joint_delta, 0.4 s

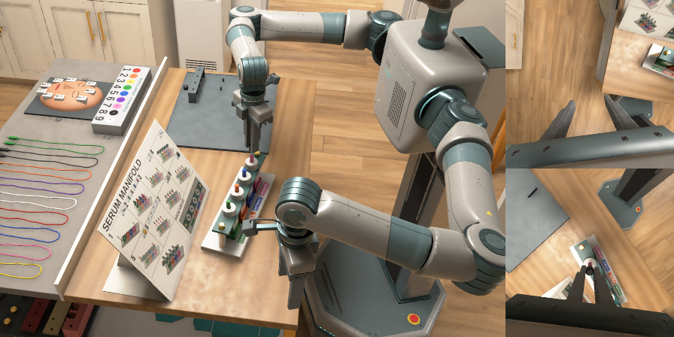R joints 89 21 -82 109 -88 98 64, 526 -26 193, 0 0 -100, -41 91 0, 18. L joints 104 70 -88 95 -84 104 -154, 554 520 277, 0 0 -100, 0 -100 0, 71. Torso joints 752. Base. Camera 754 1086 1181, -15 -71 -69, -98 19 2

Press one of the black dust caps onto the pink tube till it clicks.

R476502483504470483498482 B500500500
